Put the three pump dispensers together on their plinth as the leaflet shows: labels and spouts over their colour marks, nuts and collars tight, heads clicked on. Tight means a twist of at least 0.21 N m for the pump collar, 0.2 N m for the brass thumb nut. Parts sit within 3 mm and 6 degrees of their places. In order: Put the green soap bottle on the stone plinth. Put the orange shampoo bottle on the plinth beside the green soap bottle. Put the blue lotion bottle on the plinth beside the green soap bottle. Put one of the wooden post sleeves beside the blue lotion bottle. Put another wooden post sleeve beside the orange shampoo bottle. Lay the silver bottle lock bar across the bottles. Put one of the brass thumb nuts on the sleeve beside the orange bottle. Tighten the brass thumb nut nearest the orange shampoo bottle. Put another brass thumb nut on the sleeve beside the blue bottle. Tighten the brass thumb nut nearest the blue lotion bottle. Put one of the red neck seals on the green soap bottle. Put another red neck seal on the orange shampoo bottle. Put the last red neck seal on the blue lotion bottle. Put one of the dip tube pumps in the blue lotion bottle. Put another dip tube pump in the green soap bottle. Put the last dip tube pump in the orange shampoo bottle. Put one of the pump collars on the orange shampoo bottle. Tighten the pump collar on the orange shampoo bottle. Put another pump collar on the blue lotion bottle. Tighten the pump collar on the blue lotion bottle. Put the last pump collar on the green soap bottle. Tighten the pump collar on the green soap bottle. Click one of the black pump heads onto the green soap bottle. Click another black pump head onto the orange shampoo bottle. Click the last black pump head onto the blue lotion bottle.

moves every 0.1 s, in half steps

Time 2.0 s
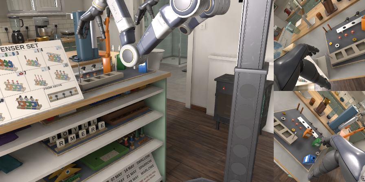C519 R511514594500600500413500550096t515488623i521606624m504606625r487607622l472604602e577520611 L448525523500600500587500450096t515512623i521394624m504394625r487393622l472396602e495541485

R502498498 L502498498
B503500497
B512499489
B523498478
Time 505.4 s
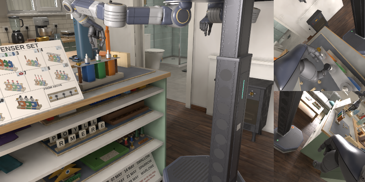C519 R626540677500600500432500426018t515524624i515570626m507543574r490540566l479539559e685509641 L445539564499600500423499436034t515478624i524429625m506429625r490458559l479461554e477502500

L495498569500466500500i500498500r500502505l500500502
L495508575500462500500r500501504l501500502e492500521
L495512575502462500500
L495514575502462502500r500500502
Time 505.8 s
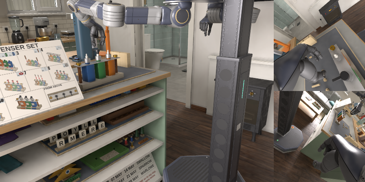C519 R626540677500600500432500426018t515524624i515570626m507543574r490540566l479539559e685509641 L443540580500600500443500418037t515479624i524427625m506427625r490459565l479461557e475502504

L495518575502462502500l500500502
L495520575502462500500e491502527
L495522573500462500500
L495522575500462502500l500500501
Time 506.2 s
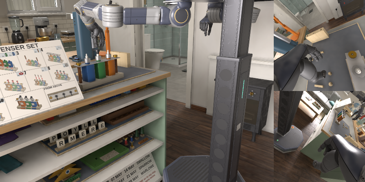C519 R626540677500600500432500426018t515524624i515570626m507543574r490540566l479539559e685509641 L442544596500600500468500405037t515479624i524427625m506427625r490460566l479461559e473503510

L495524575502462502500
L495524575502460502500e493492535
L495526573500460502500
L495526573500462502500
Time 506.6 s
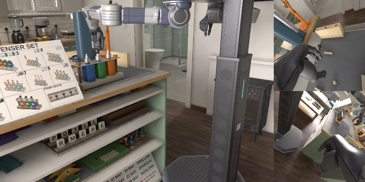C519 R626540677500600500432500426018t515524624i515570626m507543574r490540566l479539559e685509641 L441549613500600500497500400037t515479624i524427625m506427625r490460566l478461559e471502518

L495528575502462502500
L493530575502462502500
L493530575500462502500
L495530573500460502500e503486574
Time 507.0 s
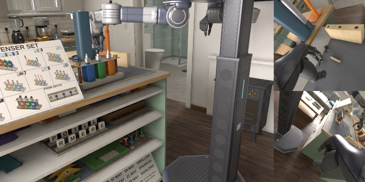C519 R626540677500600500432500426018t515524624i515570626m507543574r490540566l479539559e685509641 L440556630500600500525500403037t515479624i524427625m506427625r490460566l478461559e471501531

L495532573500460502500e508488582
L493534573500462502500e514494587
L493538575500462502500e521504596
L493540575500460502500e530516600
